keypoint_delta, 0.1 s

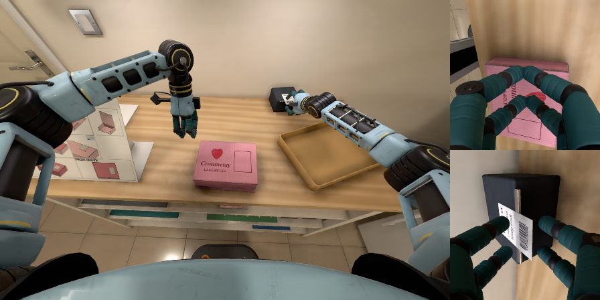R 314 476 612, -6 58 81, 4 82 -58, 29, tips 18 -23 131, 19 22 131, -19 22 131, -19 -22 131. L -123 393 347, -2 97 -24, 8 24 97, 0, tips 18 4 131, 19 -8 131, -19 -4 131, -19 8 131. Base. Head 0 54. Camera 556, 0 82 58, 100 0 0

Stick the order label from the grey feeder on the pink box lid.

R500501503501495504501503499t500498501i500503501m500503501r500497501 L500500500500500500500500500t500496498i500504498m500505497r500495498 B500500500
